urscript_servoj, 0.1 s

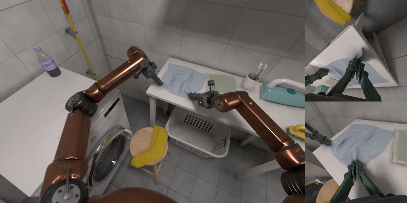R joints 89 43 -65 73 -95 43 -2, 820 55 825, 49 57 -66, 75 -66 0, 1. L joints 74 57 -36 81 85 -79 -19, 832 271 827, 32 -41 -86, 79 62 0, 2. Torso joints 191. Camera 231 33 1476, 54 26 -80, 44 -90 0
servoj([1.5507, 0.7567, -1.1304, 1.2760, -1.6525, 0.7452, -0.0374]) # right
rq_move(253) # right
servoj([1.2856, 0.9995, -0.6287, 1.4087, 1.4903, -1.3829, -0.3247]) # left
rq_move(251) # left
set_torso([0.191])

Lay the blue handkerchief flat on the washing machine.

servoj([1.5858, 0.7649, -1.1173, 1.2763, -1.6339, 0.7833, -0.0318]) # right
rq_move(255) # right
servoj([1.3226, 1.0091, -0.6179, 1.4040, 1.5066, -1.4210, -0.3145]) # left
rq_move(246) # left
